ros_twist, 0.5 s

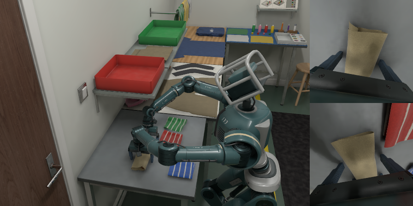R 548 -34 16, -1 35 -94, -100 0 1, 108. L 547 81 14, 0 -13 -99, 100 1 0, 108. Base. Camera 157 1239 1095, 22 -83 -51, -97 -24 -3

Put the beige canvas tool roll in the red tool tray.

right_twist: {linear: {x: 0.000, y: 0.000, z: 0.000}, angular: {x: 0.00, y: 0.00, z: 0.00}}
right_gripper: {position: 0.098}
left_twist: {linear: {x: 0.000, y: 0.000, z: -0.001}, angular: {x: 0.00, y: 0.00, z: 0.00}}
left_gripper: {position: 0.100}
cmd_vel: {linear: {x: 0.000, y: 0.000}, angular: {z: 0.000}}
